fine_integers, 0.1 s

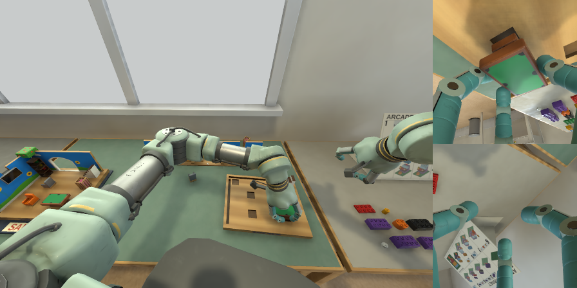R 580 -281 229, 59 -4 -80, 78 28 56, 49, tips 0 -41 146, 25 15 147, -24 14 147. L 430 -118 70, -2 -39 -92, 98 17 -9, 40, tips 0 46 147, 16 -11 150, -15 -11 151. Base. Camera 108 25 589, 74 24 -63, 31 -95 0
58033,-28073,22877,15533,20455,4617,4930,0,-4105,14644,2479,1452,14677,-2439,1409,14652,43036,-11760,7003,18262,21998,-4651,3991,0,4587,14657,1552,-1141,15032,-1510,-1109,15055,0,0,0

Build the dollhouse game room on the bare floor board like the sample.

58037,-28094,22868,15524,20453,4602,4901,0,-4088,14643,2441,1440,14685,-2453,1408,14647,43013,-11790,6667,18164,22119,-4746,2495,0,3328,14457,1408,-565,14909,-1296,-296,14862,6,8,0
